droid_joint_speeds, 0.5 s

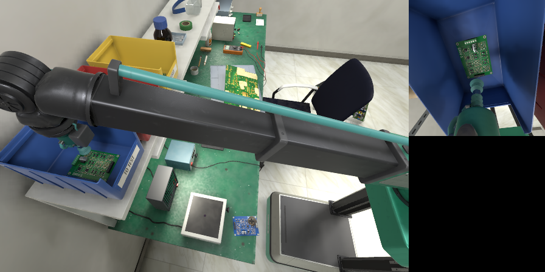R joints -11 108 258 270 0 -104 10, 1006 180 562, 7 1 -100, 0 -100 -1, 40. Torso joints 691. Camera 693 328 927, 13 -55 -83, -98 -20 -1

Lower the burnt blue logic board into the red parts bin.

[-0.03, 0.14, -0.133, -0.134, 0.02, 0.56, 0.04, 0.00, 0.000]
